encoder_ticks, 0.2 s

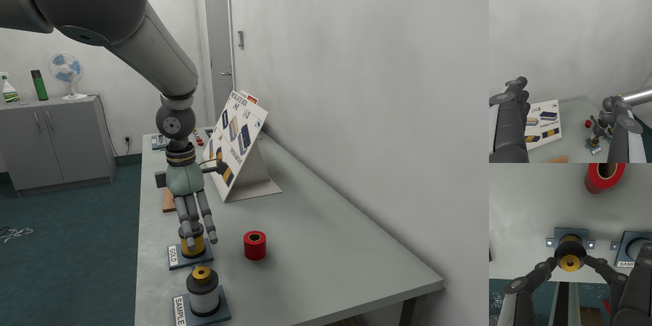R joints 81 59 -108 103 -65 -11 -115, 460 -342 92, 0 0 -100, -38 -92 0, 41, tips 0 -30 145, 23 102 130, 0 28 147, -23 103 129. L joints 88 48 -62 134 -39 -25 -155, 516 -42 613, 59 -79 -15, -80 -60 2, 126, tips 0 76 145, 23 -74 147, 0 -74 147, -23 -74 147. Torso joints 850. Base. Camera 131 -853 476, 65 65 -39, 69 -72 -5
2964,2722,824,3223,1303,1928,739,41,0,-30,145,23,102,130,0,28,147,-23,103,129,3048,2595,1344,3578,1601,1763,284,126,0,76,145,23,-74,147,0,-74,147,-23,-74,147,850,0,0,2048

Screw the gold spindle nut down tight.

2985,2718,793,3226,1319,1930,433,37,0,-26,145,23,102,130,0,25,147,-23,103,129,3046,2596,1344,3578,1603,1762,282,126,0,76,145,23,-74,147,0,-74,147,-23,-74,147,850,0,0,2048
